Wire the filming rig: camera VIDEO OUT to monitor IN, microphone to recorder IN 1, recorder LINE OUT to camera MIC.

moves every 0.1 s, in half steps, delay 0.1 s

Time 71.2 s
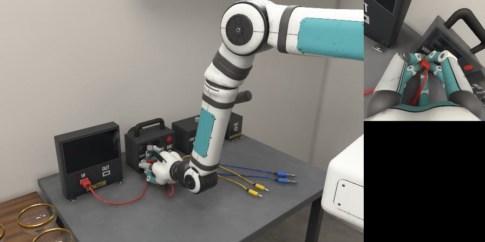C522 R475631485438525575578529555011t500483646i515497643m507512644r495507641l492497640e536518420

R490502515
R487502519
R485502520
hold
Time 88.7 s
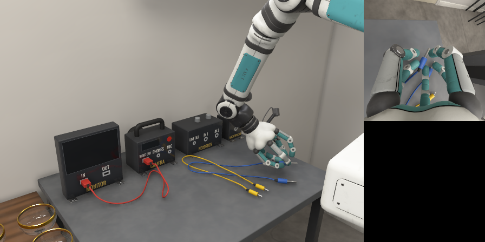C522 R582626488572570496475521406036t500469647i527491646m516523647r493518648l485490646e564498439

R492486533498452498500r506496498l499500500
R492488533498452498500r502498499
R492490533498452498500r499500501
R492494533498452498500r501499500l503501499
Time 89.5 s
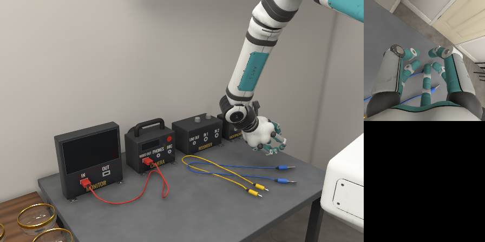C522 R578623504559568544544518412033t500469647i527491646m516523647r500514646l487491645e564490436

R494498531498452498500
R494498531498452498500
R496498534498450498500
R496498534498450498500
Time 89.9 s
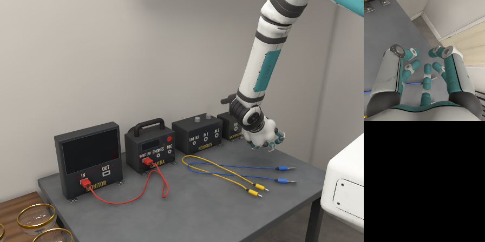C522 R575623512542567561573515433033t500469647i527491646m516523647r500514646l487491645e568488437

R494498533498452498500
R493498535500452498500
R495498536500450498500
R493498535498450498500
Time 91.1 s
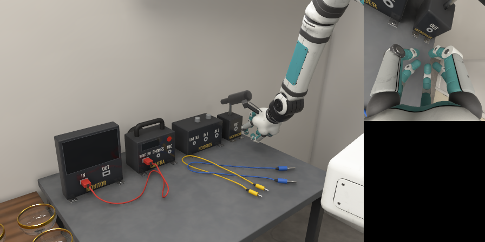C522 R569625535474570567596510527033t500469647i527491646m516523647r500514646l487491645e593491446

R498500516500476498500
R497500506500486500500
hold
hold
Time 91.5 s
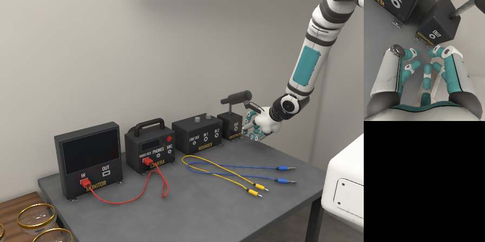C522 R568626538466570562591509540033t500469647i527491646m516523647r500514646l487491645e595494447

hold
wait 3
R499498496
hold
hold
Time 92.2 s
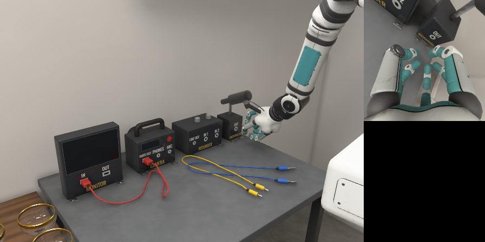C522 R568626537466570562591509540033t500469647i527491646m516523647r500514646l487491645e595493447

R500496498
hold
R501496492500508500500
R500494486500516500500
R499492480502524502500
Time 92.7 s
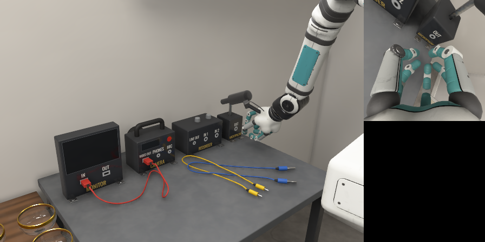C522 R568625536469570564593509535033t500469647i527491646m516523647r500514646l487491645e594492446

R500492472502532502500
R500490470502538502500
R500488468502540502500
R501490466502544502500
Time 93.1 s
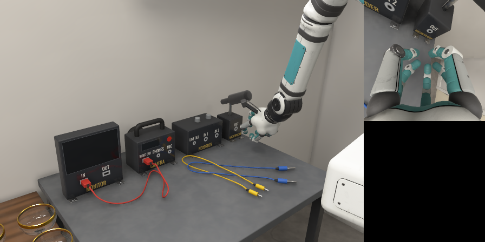C522 R568623531485569571599511510033t500469647i527491646m516523647r500514646l487491645e587488444

R503490466502546502500
R501490466502548502500
R501488464502550502500
R501488464504550503500
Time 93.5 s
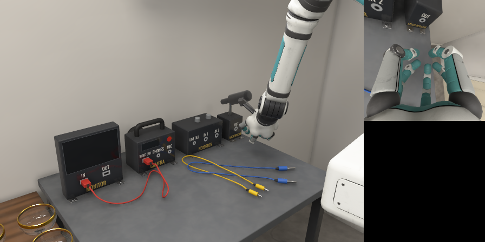C522 R569621524509568573596513476033t500469647i527491646m516523647r500514646l487491645e577485440

R503490464503550504500
R503492466501550504500
R503492466502548502500
R503494466502548502500
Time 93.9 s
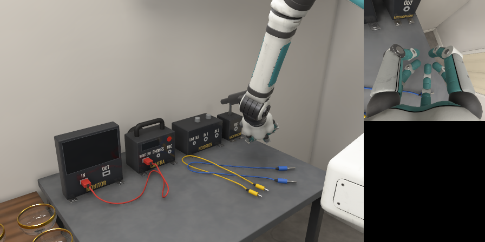C522 R570620516532567567582516445033t500469647i527491646m516523647r500514646l487491645e569485436

R503496466502546502500
R502498468501546504500
R502500468501546504500
R502500468500544502500
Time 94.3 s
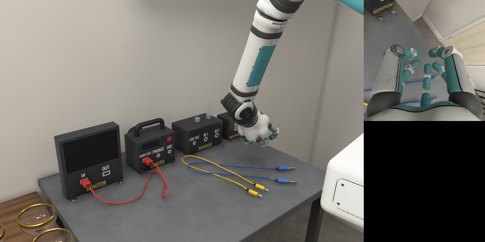C522 R571619509551568553558519421033t500469647i527491646m516523647r500514646l487491645e563487434

R502502470500544502500
R502502472502544502500
R504500472502544502500
R504500470501542504500
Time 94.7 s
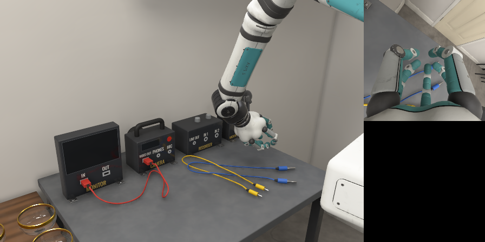C522 R571620502564568535530520407033t500469647i527491646m516523647r500514646l487491645e560491434

R504500470501542504500
R504502470502542502500
R504502472502542502500
R503500476502538502500
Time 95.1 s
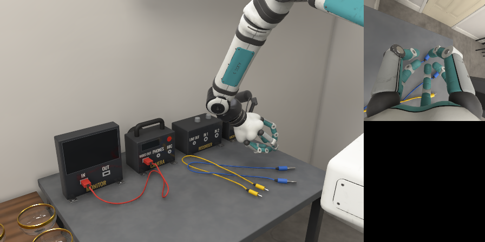C522 R572621496570570515499522402033t500469647i527491646m516523647r500514646l487491645e560494435

R505500480500528502500
R504500486500518502500
R503498494
hold
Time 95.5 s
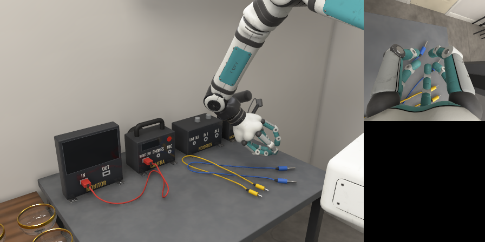C522 R572621492571571505484522404033t500469647i527491646m516523647r500514646l487491645e560496436

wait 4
R504500501
hold
hold
hold
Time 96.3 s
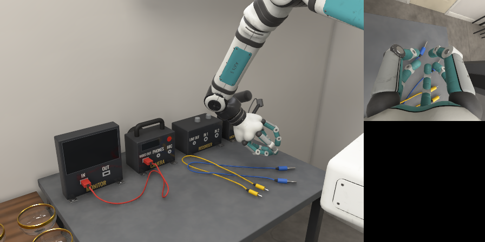C522 R572621493571571505485522404033t500469647i527491646m516523647r500514646l487491645e560496436

Rr486505501l490501502
hold
Rr488505501l491501501
hold
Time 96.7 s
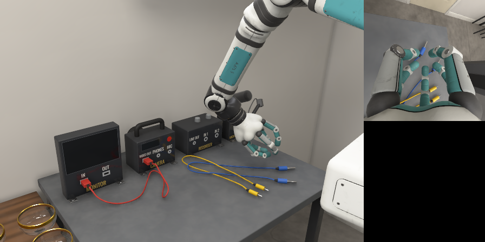C522 R572621493571571505485522404038t500469647i527491646m516523647r488518646l478492647e560496436

Rr498502500
hold
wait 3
R516510498
R532524500
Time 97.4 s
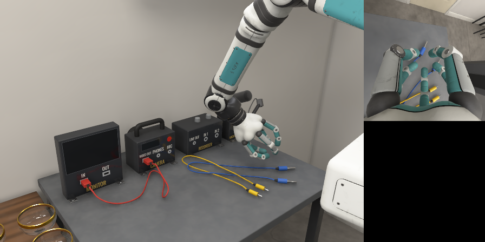C522 R572621493571571505485522404039t500469647i527491646m516523647r486520646l477493647e561496437

R546534500
R550538501500498500500
R546540500
R536536501
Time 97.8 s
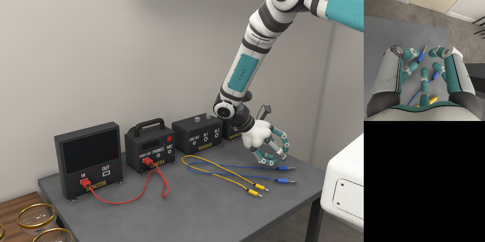C522 R582629493571571505485522404039t500469647i527491646m516523647r486520646l477493647e565501440

R524528499
R512518500
R506508499
R502502498
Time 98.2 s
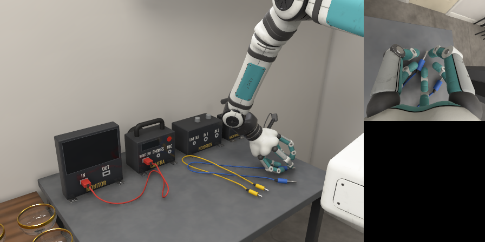C522 R586635493571571505485522404039t500469647i527491646m516523647r486520646l477492647e566504442

hold
Rr499500501
Rr502495501l505502500
Rr503492500l509504500
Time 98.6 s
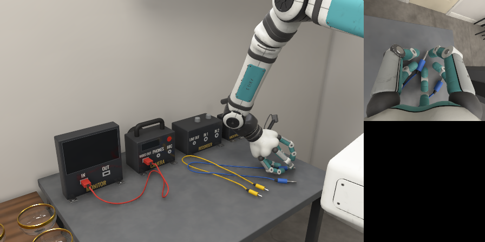C522 R586635493571571505485522404040t500469647i527491646m516523647r486520647l477492647e566504442

Rr505489499l511505499
Rr505488497l512506498
Rr504488495l509508496
Rr500489493l505510495
